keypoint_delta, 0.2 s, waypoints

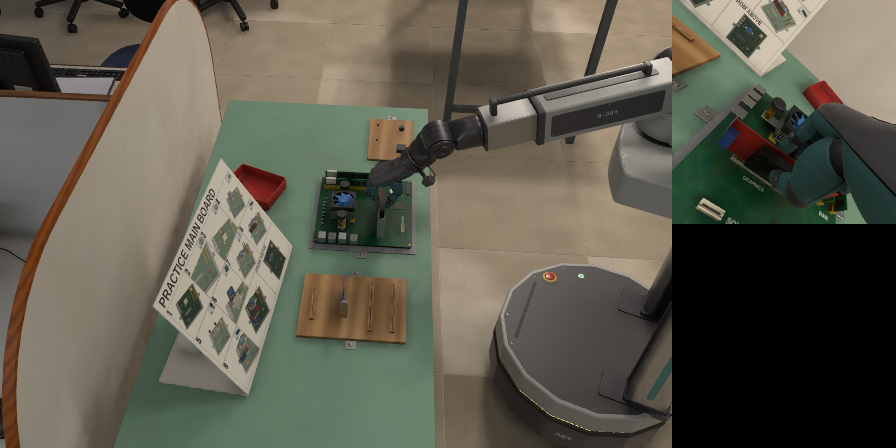R 111 1157 1222, -4 100 0, -100 -4 8, 6, tips 14 36 121, 23 57 122, 6 57 123, -8 28 64, -17 31 56. Base. Camera 1228, 0 71 71, 100 0 0

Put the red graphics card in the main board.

R500514500495501501507501500t509545468i495476489m498475484r500500498l500500502
